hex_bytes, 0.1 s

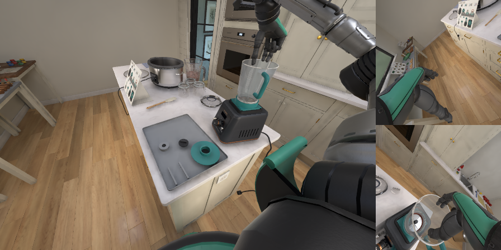R 290 127 551, 3 100 -4, 83 0 56, 65, tips 15 8 125, 24 88 126, 6 89 125, -10 40 66, -21 39 60. L -552 158 60, 0 100 0, 50 0 -87, 96, tips 15 12 123, 21 -106 124, 4 -106 125, -13 -107 122, -28 -104 102. Base. Head -30 40. Camera 533, 1 66 76, 100 -1 0

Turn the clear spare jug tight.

7598167C86E08676FA42C8027BE8047FD84580380483E805800800800800800800800800800800800800000800800800800800800800800800800800800800800800800800800800800
